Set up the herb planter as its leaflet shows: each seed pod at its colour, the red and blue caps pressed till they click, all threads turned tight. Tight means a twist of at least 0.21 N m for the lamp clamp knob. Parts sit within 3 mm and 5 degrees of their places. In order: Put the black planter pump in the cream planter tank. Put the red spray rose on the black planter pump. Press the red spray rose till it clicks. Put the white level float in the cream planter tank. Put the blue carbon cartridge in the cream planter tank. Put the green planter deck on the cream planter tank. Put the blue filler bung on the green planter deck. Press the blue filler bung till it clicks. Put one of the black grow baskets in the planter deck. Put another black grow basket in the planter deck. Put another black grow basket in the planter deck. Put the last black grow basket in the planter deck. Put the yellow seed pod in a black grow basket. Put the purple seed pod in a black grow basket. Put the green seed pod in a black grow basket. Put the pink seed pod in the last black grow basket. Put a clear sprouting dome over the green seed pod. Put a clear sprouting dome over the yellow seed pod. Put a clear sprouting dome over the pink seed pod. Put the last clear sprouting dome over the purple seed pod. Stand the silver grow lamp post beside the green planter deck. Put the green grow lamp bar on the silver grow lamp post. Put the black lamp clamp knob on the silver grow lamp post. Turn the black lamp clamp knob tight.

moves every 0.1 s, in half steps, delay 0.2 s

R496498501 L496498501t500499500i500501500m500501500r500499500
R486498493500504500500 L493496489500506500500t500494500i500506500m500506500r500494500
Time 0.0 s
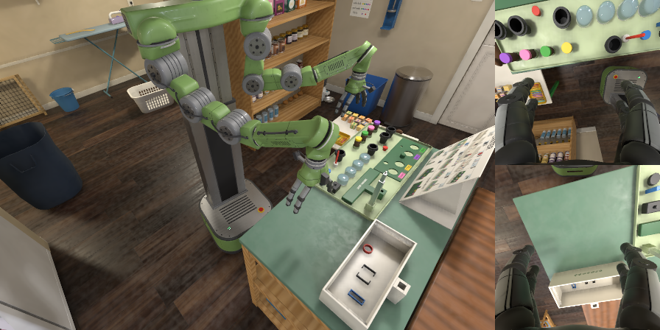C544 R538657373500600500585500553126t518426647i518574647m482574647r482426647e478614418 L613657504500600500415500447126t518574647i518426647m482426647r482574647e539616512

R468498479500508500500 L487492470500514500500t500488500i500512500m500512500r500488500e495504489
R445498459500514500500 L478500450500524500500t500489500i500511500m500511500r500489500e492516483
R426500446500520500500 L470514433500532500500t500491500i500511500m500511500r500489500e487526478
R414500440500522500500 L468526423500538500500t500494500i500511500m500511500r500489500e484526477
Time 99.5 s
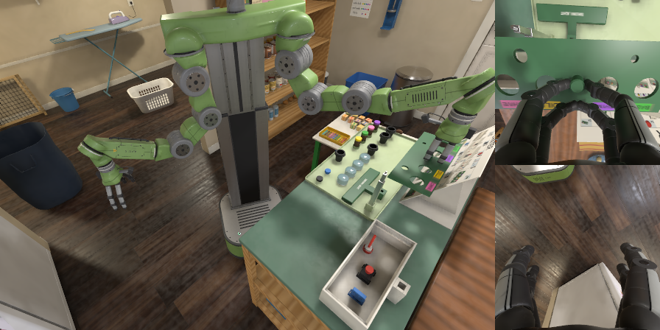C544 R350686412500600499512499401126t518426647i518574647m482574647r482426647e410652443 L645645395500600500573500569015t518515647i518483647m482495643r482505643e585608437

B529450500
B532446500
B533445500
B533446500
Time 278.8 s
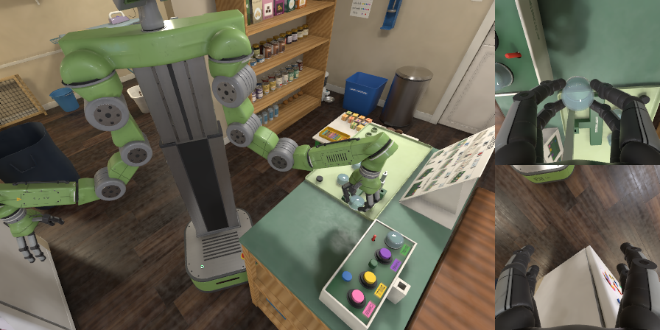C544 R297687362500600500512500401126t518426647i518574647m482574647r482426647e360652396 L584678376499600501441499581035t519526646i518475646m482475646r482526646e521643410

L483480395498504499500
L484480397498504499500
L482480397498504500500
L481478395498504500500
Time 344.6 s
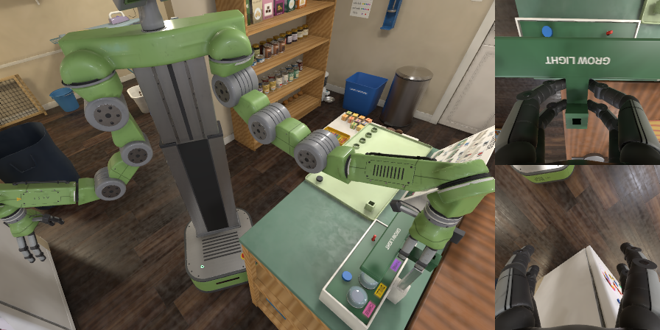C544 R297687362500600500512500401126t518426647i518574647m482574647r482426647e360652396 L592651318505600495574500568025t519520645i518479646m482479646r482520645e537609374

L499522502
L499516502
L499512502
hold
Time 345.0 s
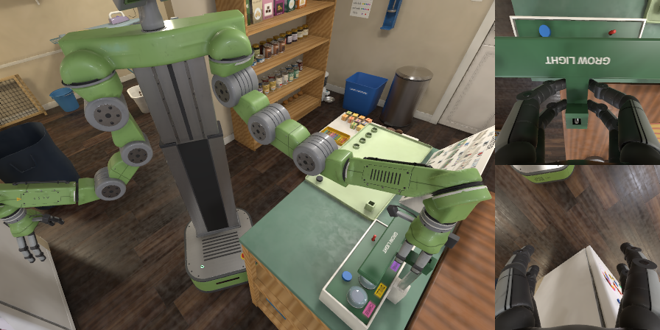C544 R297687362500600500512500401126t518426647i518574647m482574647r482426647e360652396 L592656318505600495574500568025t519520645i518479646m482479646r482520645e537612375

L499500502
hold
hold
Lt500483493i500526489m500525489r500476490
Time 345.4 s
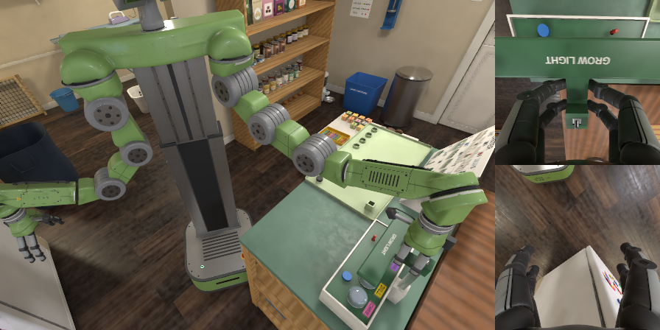C544 R297687362500600500512500401126t518426647i518574647m482574647r482426647e360652396 L592657318505600495574500568027t519521646i518478646m482478646r482521646e537613375

Lt500501500i500501500m500501500r500499500
Li500499500m500499500r500501500
Lt500501500i500499500m500499500r500501500
Lt500501500i500499500m500499500r500501500
Lt500502500i500498500m500498500r500502500
Lt500508500i500492500m500492500r500508500
Lt500508500r500508500
Li500495500
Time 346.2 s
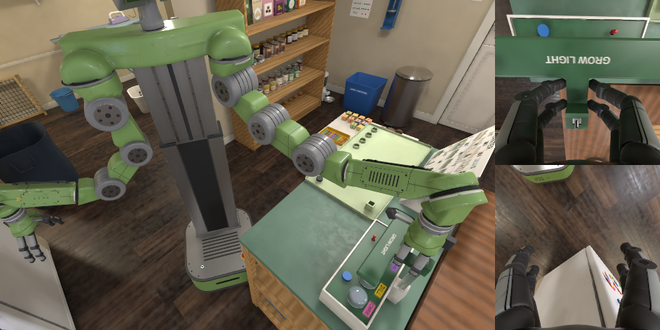C544 R297687362500600500512500401126t518426647i518574647m482574647r482426647e360652396 L592657318505600495574500568036t519525646i518474647m482474646r482525646e537613375

hold
hold
Lt500500501r500500501
hold
hold
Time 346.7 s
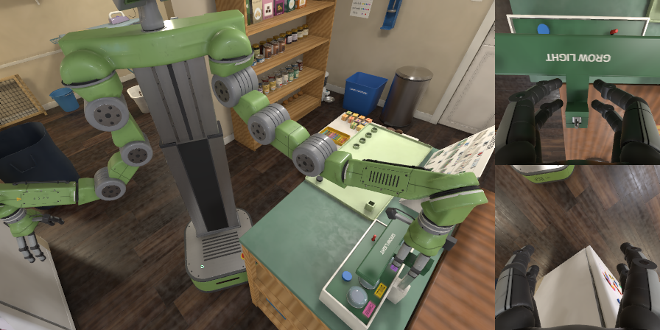C544 R297687362500600500512500401126t518426647i518574647m482574647r482426647e360652396 L592657318505600495574500568046t519531647i518469647m482469646r482531647e537613375

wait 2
L499480504t500494500i500505500m500504501r500494500
L499460504
L498444509i500505500m500505500
L494440520t500496499i500504499m500505499r500495499
L489464542t499500500i500501500m500502500r500499500
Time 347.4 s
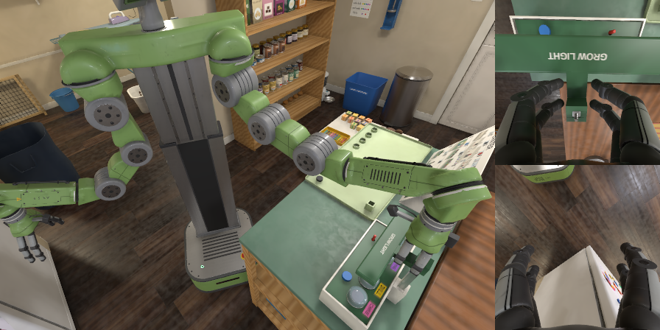C544 R297687362500600500512500401126t518426647i518574647m482574647r482426647e360652396 L592650318505600495574500568036t519525647i518473647m482472647r482526647e537610375

L487494557t500501500
L488512552
L492512537r500501500
L496508519
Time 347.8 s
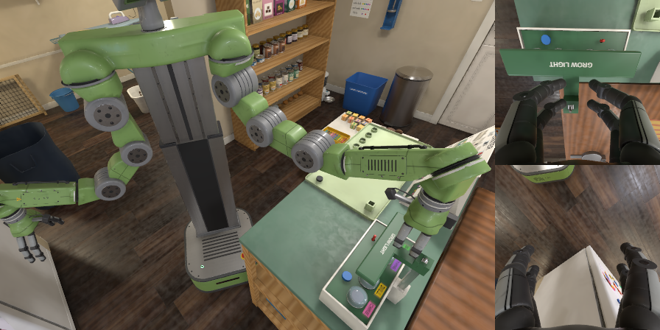C544 R297687362500600500512500401126t518426647i518574647m482574647r482426647e360652396 L590646327505600494574500568035t518525647i518474646m482474647r482525647e535614380

Le492484508
Le493482506
hold
hold
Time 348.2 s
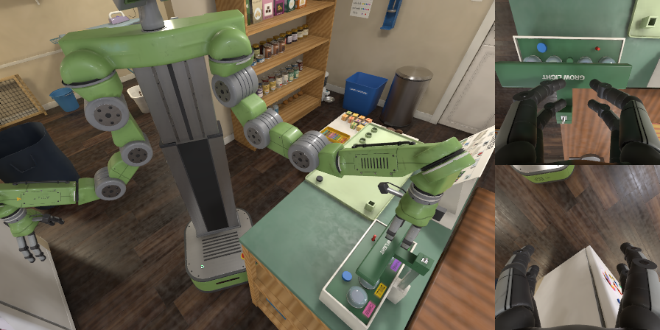C544 R297687362500600500512500401126t518426647i518574647m482574647r482426647e360652396 L589648330505600495574500568035t519526647i518474646m482474647r482525647e534614382

L499498502
R500488502e500490498 L499488502e498484500
R500472500e500474498 L499472502e498468500
R498460500e500462498 L499460502e498460500
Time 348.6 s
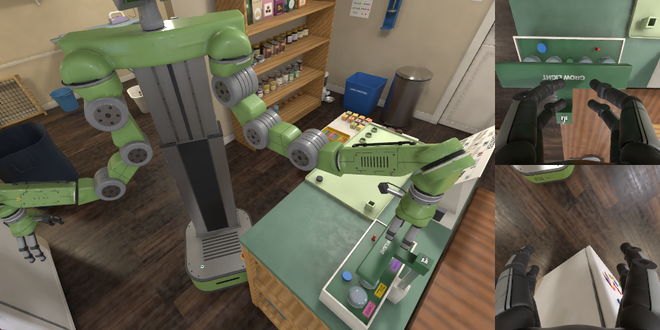C544 R297687363500600500512500401126t518426647i518574647m482574647r482426647e360651396 L589647330505600495574500568035t519526647i518474646m482474647r482525647e534613382

R499460502e500460500 L499460504e500460498
R499468504e500466500 L499466504e500468498
R500484502 L499482502e500484498
hold
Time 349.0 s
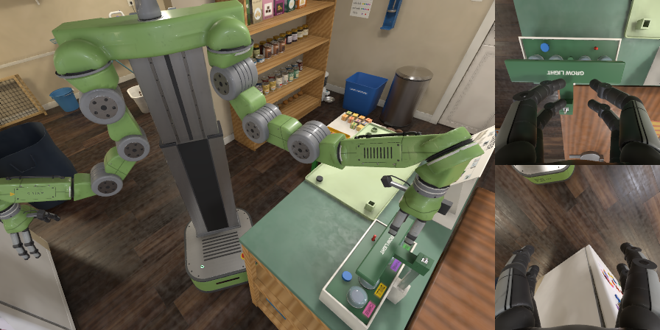C544 R297678362500600500512500401126t518426647i518574647m482574647r482426647e360643396 L589639330505600495574500568035t519526647i518474646m482474647r482525647e534604382

hold
hold
R499498502
hold
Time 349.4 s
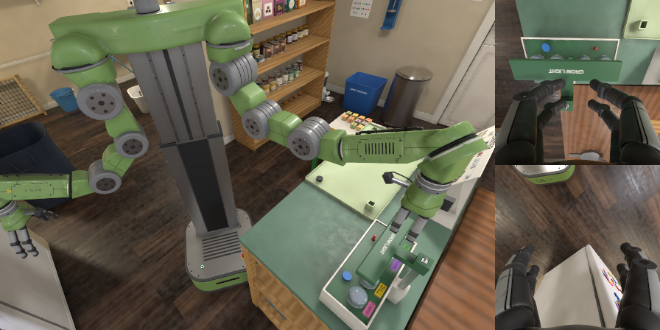C544 R297678362500600500512500401126t518426647i518574647m482574647r482426647e360642396 L589638330505600495574500568035t519526647i518474646m482474647r482525647e534604382

L496496517
Re500502500 L494496534e487498524
L489510558
L485528577502500500500
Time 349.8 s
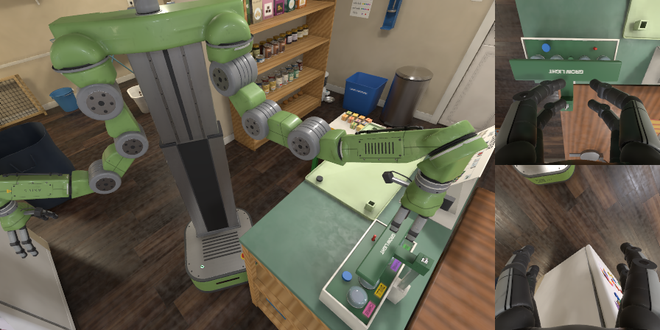C544 R297677362500600500512500401126t518426647i518574647m482574647r482426647e360642396 L588638333505600495574500568035t519526647i518474646m482474647r482525647e533604385

L484540588502500501500
L483544592
R500500502 L483546592503502503500
L483548594
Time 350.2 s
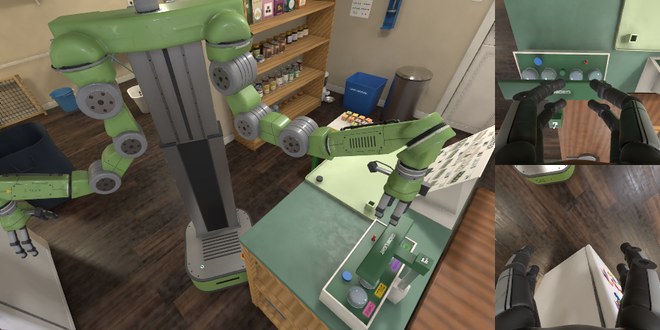C544 R297677362500600500512500401126t518426647i518574647m482574647r482426647e360642396 L586644349505600495574500568035t519526647i518474646m482474647r482525647e526613397

L483546594
L483546594
L483546594505500503500
L483548592
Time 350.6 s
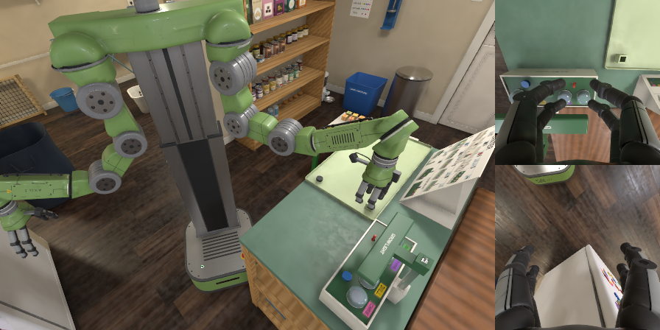C544 R297677362500600500512500401126t518426647i518574647m482574647r482426647e360642396 L581656371504600496574500567035t519526647i518474646m482474647r482525647e517622410

L483548594
L483548594502500501500
L483548592
L483548594502500501500
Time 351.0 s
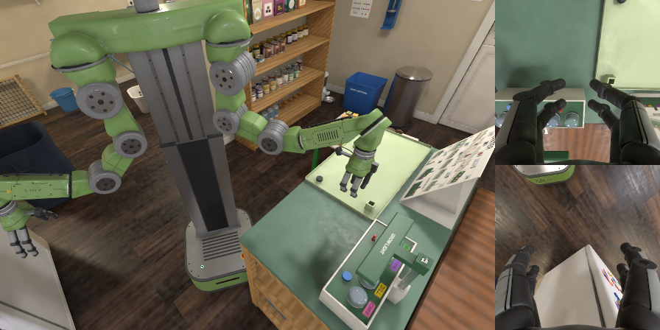C544 R297677362500600500512500401126t518426647i518574647m482574647r482426647e360642396 L578665389503600497574500567035t519526647i518474646m482474647r482525647e509630420

L483546594
L483546592502500501500
L483546592
L483548592504500501500
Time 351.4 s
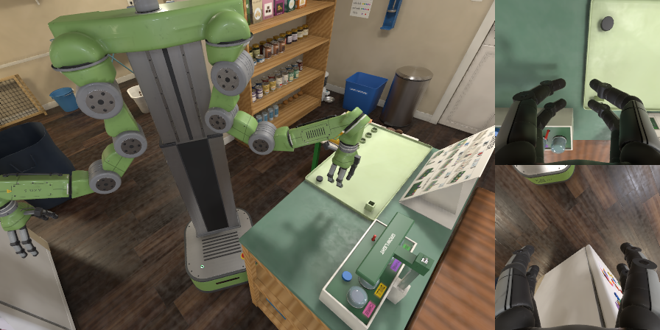C544 R297677362500600500512500401126t518426647i518574647m482574647r482426647e360642396 L574676411502600498574500567035t519526647i518474646m482474647r482525647e500636427

L484550590
L484554588502500501500
L486560573502500501500
L491564556502500501500
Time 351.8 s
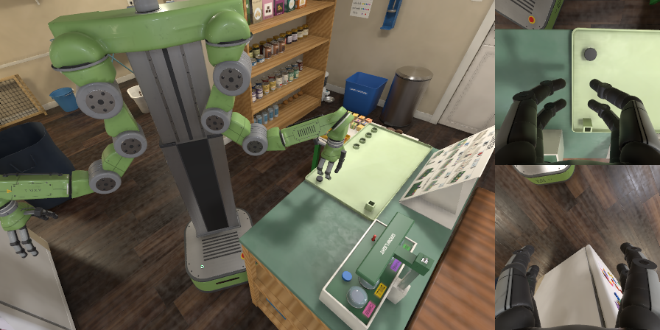C544 R297677362500600500512500401126t518426647i518574647m482574647r482426647e360642396 L570686429501600499574500567035t519526647i518474646m482474647r482525647e494640431

L495556532
L499542513502500500500
L500524502
hold
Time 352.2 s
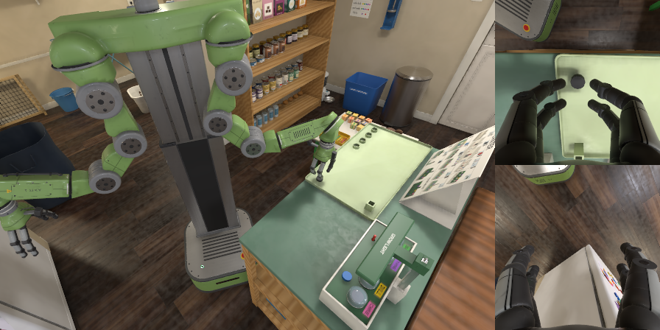C544 R297677363500600500512500401126t518426647i518574647m482574647r482426647e360642396 L568699439500600499574500567035t519526647i518474646m482474647r482525647e492644432

L500500500
hold
hold
hold
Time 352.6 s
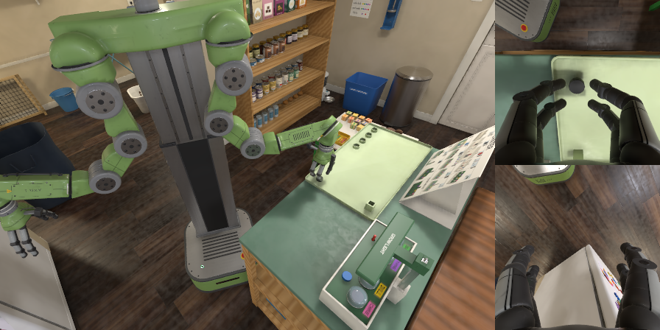C544 R297677363500600500512500401126t518426647i518574647m482574647r482426647e360642396 L568700439500600500574500567035t519526647i518474646m482474647r482525647e492644432

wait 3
L502500500
L502502500
hold
L500500500
hold
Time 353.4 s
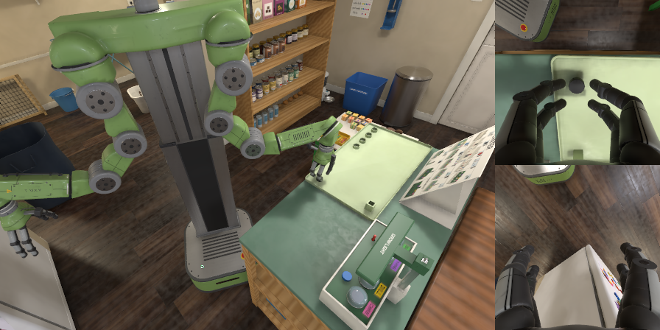C544 R297677363500600500512500401126t518426647i518574647m482574647r482426647e360642396 L568700439500600500574500567035t519526647i518474646m482474647r482525647e492644432

Lt500498500i500501500m500502500r500498500
L498506500i500503499m500504499r500496499
L498514500t500487496i500518494m500519494r500481494
L498522500t500497500i500503500m500503500r500498500
L499526502t500492498i500510498m500510497r500490497
L500526502t500504502i500494503m500493503r500507503
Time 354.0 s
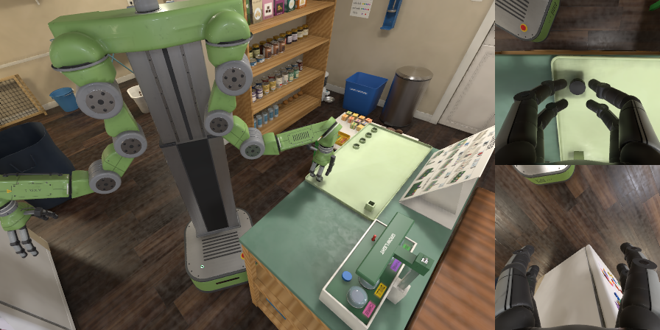C544 R297677363500600500512500401126t518426647i518574647m482574647r482426647e360642396 L568702438500600500574500567018t519518645i518484644m482484644r482515644e492645432

L500522500t500504501
L500514500m500493502
L500506500
hold
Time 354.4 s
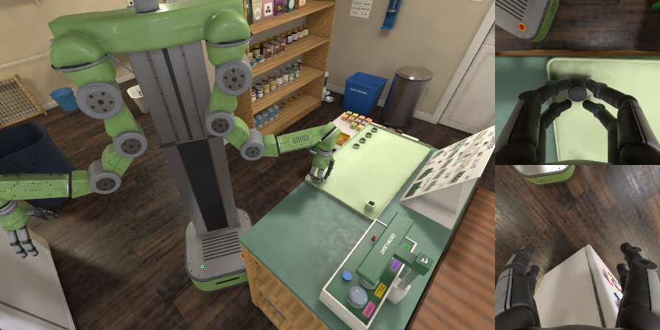C544 R297677363500600500512500401126t518426647i518574647m482574647r482426647e360642396 L568708439500600500574500567024t519520646i518480646m482480647r482520646e491646432

hold
hold
Lt500496500i500504500m500504500r500495500
Li500505500m500505500
Lt500496500i500505500m500505500r500494500
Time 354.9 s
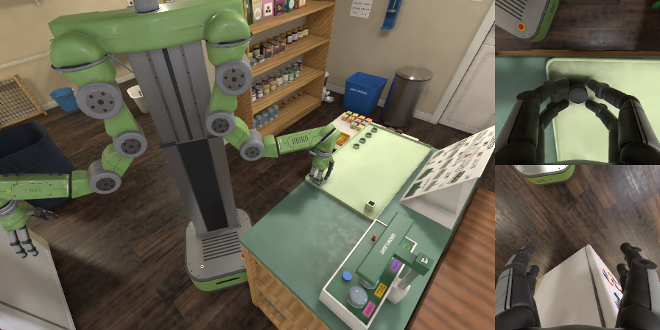C544 R297677363500600500512500401126t518426647i518574647m482574647r482426647e360642396 L568708438500600500574500567025t519521646i518480647m482479647r482520647e491646432

Lt500496500i500505500m500505500r500494500
Lt500496500i500505500m500505500r500494500
Lt500496500i500505500m500505500
Lt500496500i500504500m500505500
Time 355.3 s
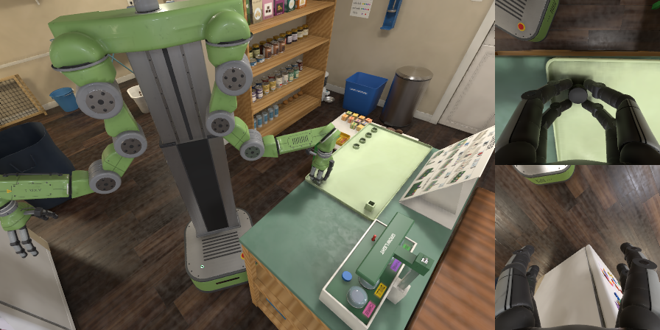C544 R297677363500600500512500401126t518426647i518574647m482574647r482426647e360642396 L568708439500600500574500567012t519514646i518487647m482486647r482512647e491646432

Lt500499500i500502499m500502499r500497499
Lt500495498i500509497m500508497r500490496
Lt500493498i500511496m500510496r500489496
Lt500494498r500490496
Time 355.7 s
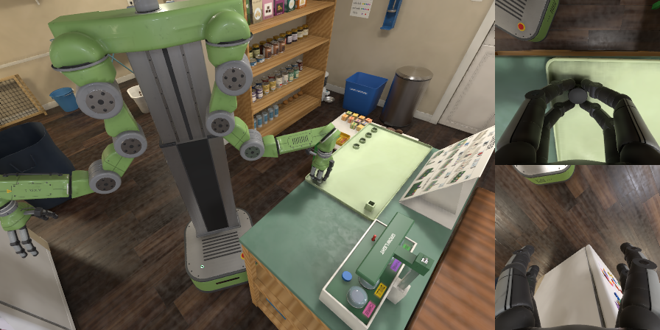C544 R297677363500600500512500401126t518426647i518574647m482574647r482426647e360642396 L568708439500600500574500567004t519511646i518491646m482491645r482508646e491646432

Lt500494498i500510496m500508497r500490496
Lr500493496
Li500507497r500494497
Lt499497499i500506498m500505498r500495498
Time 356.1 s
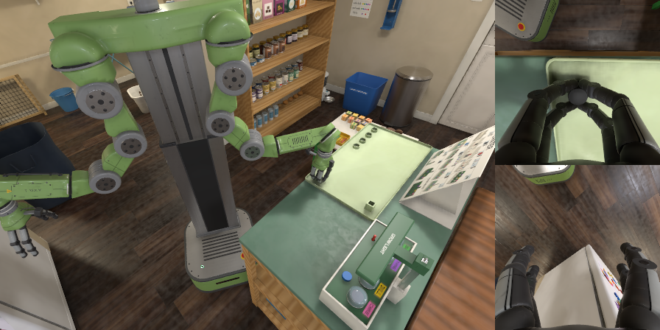C544 R297677363500600500512500401126t518426647i518574647m482574647r482426647e360642396 L568708439500600500574500567000t519508645i518493645m482494645r482506645e491646432

Lr500495498
Lt499498499i500505498m500504499r500496498
Lm500503499
Lt500498499i500504498r500497499
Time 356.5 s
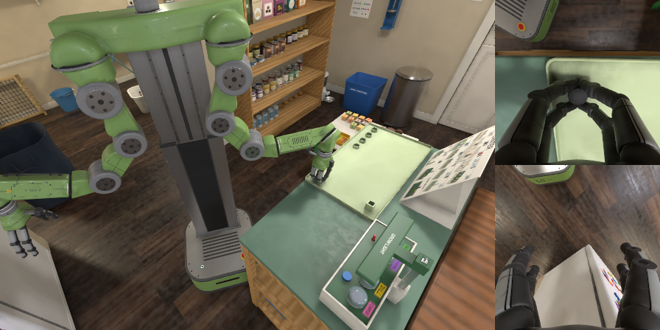C544 R297677363500600500512500401126t518426647i518574647m482574647r482426647e360642396 L568708439500600500574500567000t519509646i518493646m482494645r482507645e491646432

Lm500503499
hold
L500492502r500496498
L502472500500498500500
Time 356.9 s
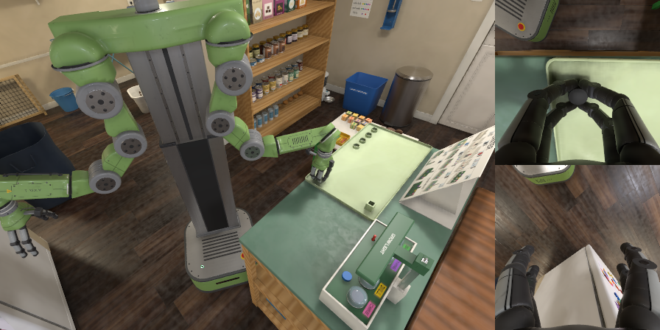C544 R297677363500600500512500401126t518426647i518574647m482574647r482426647e360642396 L568708439500600500574500567000t519509646i518493645m482493645r482507646e491646432

L509452494500494500500
L524436482500490500500t500497499i500505498m500505498r500495498
L540428470500486500500i500506498r500494498
L552430459500484502500
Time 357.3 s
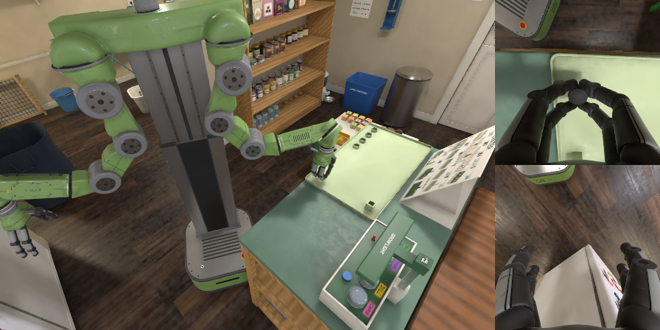C544 R297677363500600500512500401126t518426647i518574647m482574647r482426647e360642396 L572697436501600500571499571000t519509645i518493645m482493645r482507645e494644432

L559432453500482502500i500505498r500495498
L562436450498482500500t499498499i500504498m500503498r500496498
L564438450498482500500i500503499m500502499r500497499
L564436450500482500500t499499500
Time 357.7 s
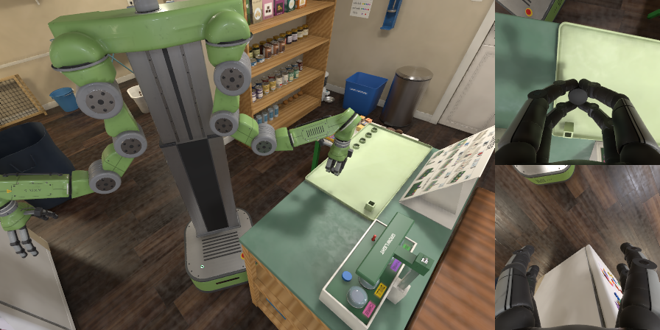C544 R297677362500600500512500401126t518426647i518574647m482574647r482426647e360642396 L584682425500600500560500580000t519509646i518493646m482493645r482507646e507638430

L562436450500484500500t500498499i500504498m500503498r500496498
L562438450500484498500m500504499
L563438452498482499500m500503499
L562436450498482499500t500497499i500505498m500505498r500495498
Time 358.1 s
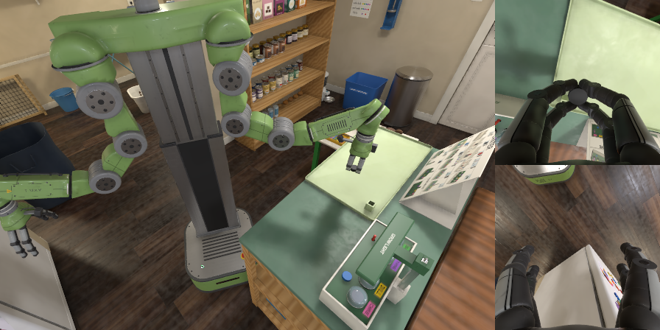C544 R297677362500600500512500401126t518426647i518574647m482574647r482426647e360642396 L598669414500600501550499587000t519509645i518493646m482493645r482507645e523629425

L562436450500484498500t499496498i500507497m500507497r500493497
L562436450500484498500t499495498i500508497
L562436450500482498500
L563436452500482498500i500507497
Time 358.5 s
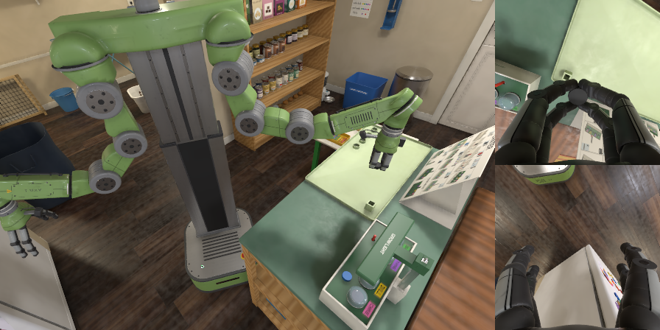C544 R297677362500600500512500401126t518426647i518574647m482574647r482426647e360642396 L611657404500600501539499592000t519508645i518493645m482494645r482507645e539617419

L561436453500484498500
L555442456498484499500
L549450462498486499500t500497499i500506498m500505498r500494498
L537462473499490496500
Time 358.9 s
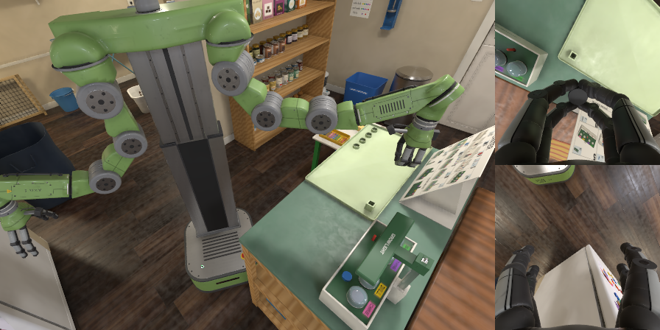C544 R297677362500600500512500401126t518426647i518574647m482574647r482426647e360642396 L625643392499600501526500597000t519508645i518493645m482494645r482507645e553602412

L523474484499494496500i500505498m500504498r500495498
L507488494t500498499i500504498m500503499r500496498
Li500503498m500502499
Lt499499500i500503499r500497499
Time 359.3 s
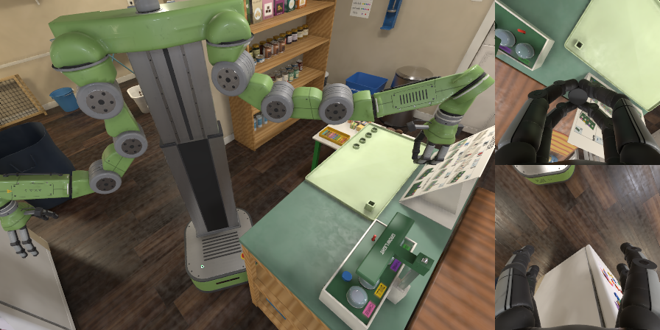C544 R297677362500600500512500401126t518426647i518574647m482574647r482426647e360642396 L630638389500600501522499598000t519509645i518493646m482494645r482507645e558594409

Lt499498500
Lt499497499i500505498m500504498r500495498
Lt500497499m500503499r500496498
Lt500499499i500503499m500502499r500497499
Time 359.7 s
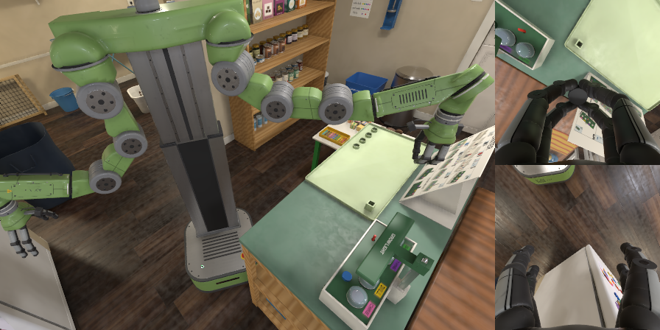C544 R297677362500600500512500401126t518426647i518574647m482574647r482426647e360642396 L630638389500600500522499598000t519509646i518492646m482493645r482507646e557594409

L497496503i500502500m500501500r500499500
Lt499500500i500501500m500500501
Lt499499500i500502499m500501500r500498499
hold
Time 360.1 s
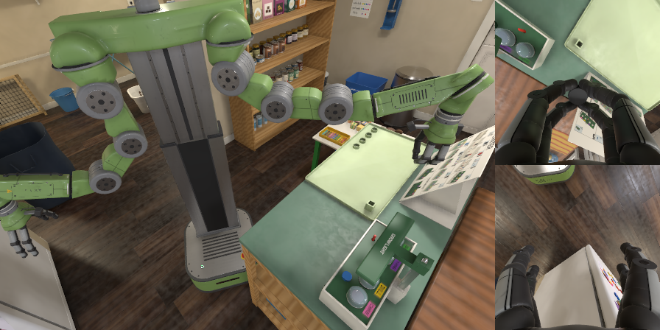C544 R297677362500600500512500401126t518426647i518574647m482574647r482426647e360642396 L630638389501600500522500598001t519509646i518492646m482493646r482508646e557594410

Li500501500m500500499r500499500
Lt499500500 B500500494
Lt500501500i500500499m500499500r500501500 B499502481
Li500500499 B498504465
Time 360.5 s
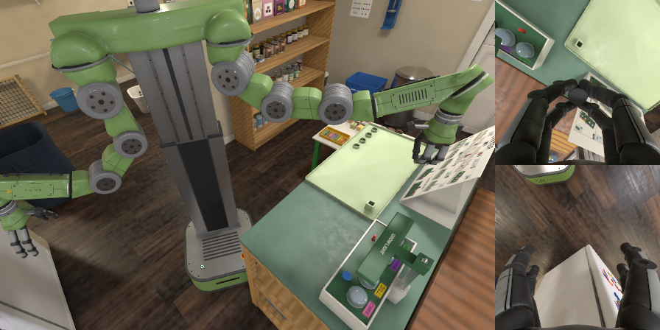C544 R297677363500600500511500401126t518426647i518574647m482574647r482426647e360642397 L629638388500600500523500597002t518509646i518492646m482492646r482508646e557594409

B497506451
Lt500498499i500503499m500503499r500497499 B496507441
Lt500494498i500508497m500507497r500492497 B496508434
Lt500493497i500511496m500510496r500489496 B496509430
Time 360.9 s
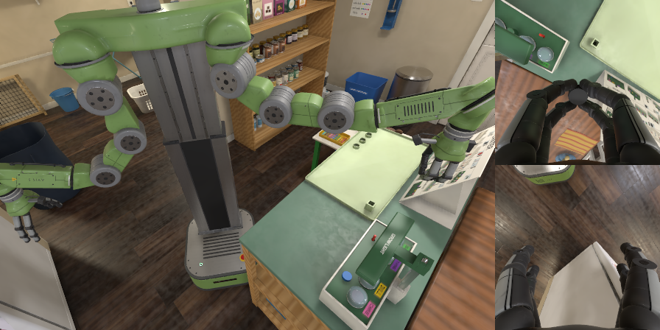C544 R290677384500600500497500400126t518426647i518574647m482574647r482426647e357642408 L622638363501600500536500593002t519510646i518492646m482493645r482508646e554594393

Li500509496m500509496r500491496 B496509430
Lt499496498i500507497m500506497r500494497 B496508435
Lt499498499i500504498m500503498r500496498 B497507443
Lt499499500i500503499m500502499r500497499 B497505455
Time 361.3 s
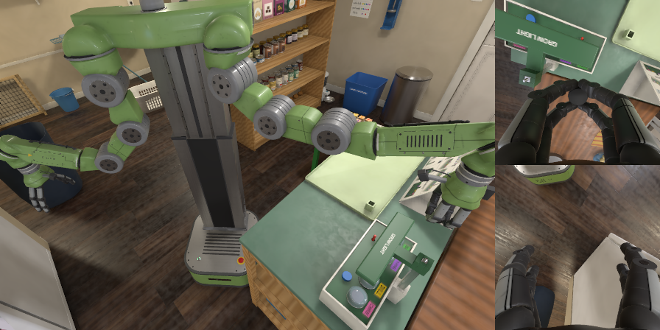C544 R285677419500600500475500403126t518426647i518574647m482574647r482426647e355642426 L604638324501600500556499583000t519508645i518493645m482494645r482507645e545594371

B498504469
Lt500497499i500505498m500504499r500495498 B499502485
Lt500497499i500504498m500503499r500496498
Lt500498499i500503499m500502499r500498499
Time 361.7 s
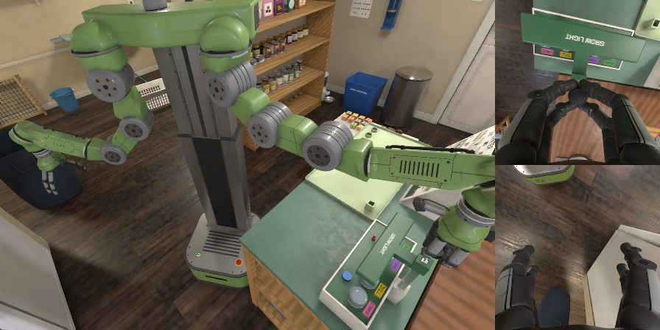C544 R285677432500600500467500406126t518426647i518574647m482574647r482426647e356642435 L595638311501600500562499578000t519509646i518493646m482493645r482507646e539594361

Lt499500500i500501500m500501500r500499500
Lr500499500
Li500501500m500500501r500499500
Li500501500
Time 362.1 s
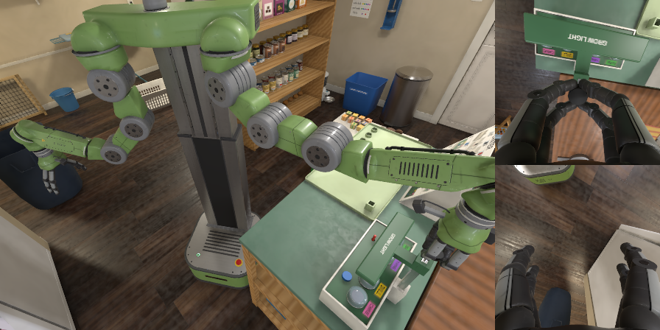C544 R285677432500600500467500406126t518426647i518574647m482574647r482426647e356642435 L595638311501600500562499578001t519509646i518492646m482493646r482508646e539594361

Lt500501500r500500499
Li500500499m500500499r500501500
Lm500499500
Lt500499500m500499500r500499500
